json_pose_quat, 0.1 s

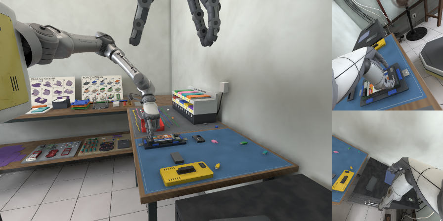R 514 -68 410, 0 0 -100, 100 0 0, 104, tips 9 -10 133, 25 112 135, 7 113 135, -11 113 131. L 439 375 55, -3 -3 -100, -31 95 -2, 28, tips 14 -20 135, 16 -82 136, 7 -47 80, -11 -44 71. Base. Camera 491 -381 364, 3 97 -25, 100 -4 -2
{"right": {"position": [0.514, -0.068, 0.410], "rotation": [0.001, 0.707, 0.707, -0.001], "gripper": 0.104, "thumb": [0.009, -0.010, 0.133], "index": [0.025, 0.112, 0.135], "middle": [0.007, 0.113, 0.135], "ring": [-0.011, 0.113, 0.131]}, "left": {"position": [0.439, 0.375, 0.055], "rotation": [0.015, 0.158, -0.987, 0.014], "gripper": 0.028, "thumb": [0.014, -0.020, 0.135], "index": [0.016, -0.082, 0.136], "middle": [0.007, -0.047, 0.080], "ring": [-0.011, -0.044, 0.071]}, "base": [0.000, 0.000, 0.000]}

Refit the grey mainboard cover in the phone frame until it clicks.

{"right": {"position": [0.514, -0.068, 0.409], "rotation": [0.000, 0.707, 0.707, -0.002]}, "left": {"position": [0.444, 0.376, 0.056], "rotation": [0.016, 0.158, -0.987, 0.014], "thumb": [0.014, -0.019, 0.135], "index": [0.016, -0.082, 0.135], "ring": [-0.011, -0.044, 0.072]}}
